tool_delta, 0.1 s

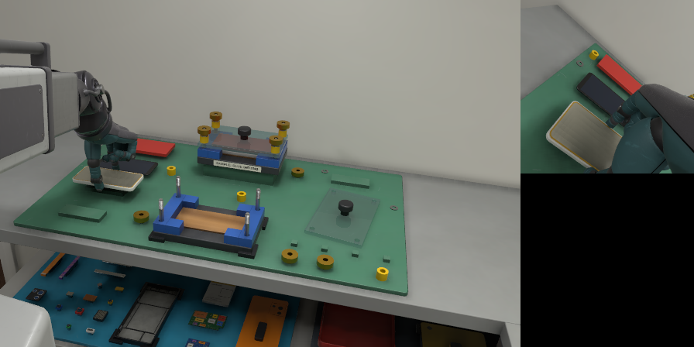R -267 491 882, 0 100 0, 21 0 98, 29, tips 15 11 122, 15 79 123, 7 31 72, -8 28 67, -17 31 58. Base. Camera 536, 3 47 88, 100 -5 0

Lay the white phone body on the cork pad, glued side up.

R500500497500500500485t501512499i502488500m500500498r500500498l500500499
